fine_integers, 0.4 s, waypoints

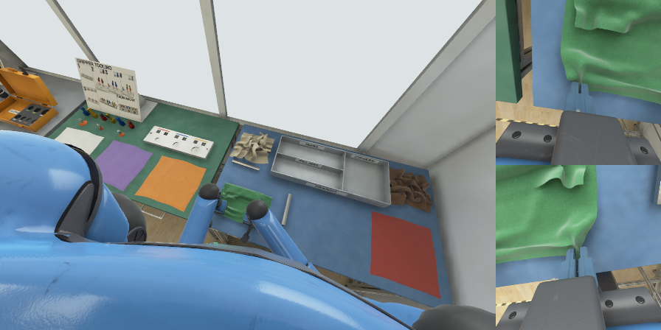R 291 47 39, 0 0 -100, -3 -100 0, 7. L 302 227 39, 0 0 -100, -2 -100 0, 2. Base. Camera 94 20 896, 49 15 -86, 29 -96 0
29083,4664,3873,-31399,413,-78,729,30161,22670,3906,31397,-390,50,178,0,0,0

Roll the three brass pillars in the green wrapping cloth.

31599,4528,7817,-31412,412,-56,661,32587,22598,7883,31396,-387,29,0,-6,-12,-1
